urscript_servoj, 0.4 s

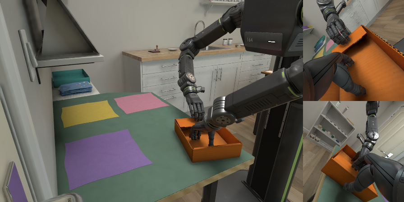R joints 46 42 -92 101 102 -16 -59, 377 -3 52, 5 37 -93, 12 92 38, 47, tips 13 9 104, 17 69 105, 3 68 105, -10 70 102, -23 71 92. L joints 70 43 -118 93 -72 21 123, 418 122 15, 1 0 -100, -8 100 0, 71, tips 13 2 104, 18 -80 105, 3 -81 105, -10 -81 102, -23 -80 90. Torso joints 798. Base. Camera 768 672 435, -24 -90 -37, -97 26 -1
servoj([0.8034, 0.7345, -1.5973, 1.7662, 1.7862, -0.2718, -1.0353]) # right
rq_move(107) # right
set_thumb([0.013, 0.009, 0.104]) # right
set_index([0.017, 0.069, 0.105]) # right
set_middle([0.003, 0.068, 0.105]) # right
set_ring([-0.010, 0.070, 0.102]) # right
set_little([-0.023, 0.071, 0.092]) # right
servoj([1.2252, 0.7487, -2.0554, 1.6302, -1.2495, 0.3711, 2.1413]) # left
rq_move(32) # left
set_thumb([0.013, 0.002, 0.104]) # left
set_index([0.018, -0.080, 0.105]) # left
set_middle([0.003, -0.081, 0.105]) # left
set_ring([-0.010, -0.081, 0.102]) # left
set_little([-0.023, -0.080, 0.090]) # left
set_torso([0.798])
set_base([0.000, 0.000, 0.0000])

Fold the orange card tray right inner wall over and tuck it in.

servoj([0.9300, 0.6948, -1.7434, 1.7612, 1.6245, -0.2389, -0.7903]) # right
rq_move(142) # right
set_thumb([0.013, 0.018, 0.103]) # right
set_index([0.017, 0.065, 0.105]) # right
set_middle([0.003, 0.066, 0.105]) # right
set_ring([-0.010, 0.063, 0.102]) # right
set_little([-0.023, 0.065, 0.092]) # right
servoj([1.2260, 0.7263, -2.0710, 1.6090, -1.2600, 0.3740, 2.1610]) # left
rq_move(18) # left
set_index([0.018, -0.081, 0.105]) # left
set_middle([0.003, -0.090, 0.106]) # left
set_little([-0.023, -0.082, 0.089]) # left
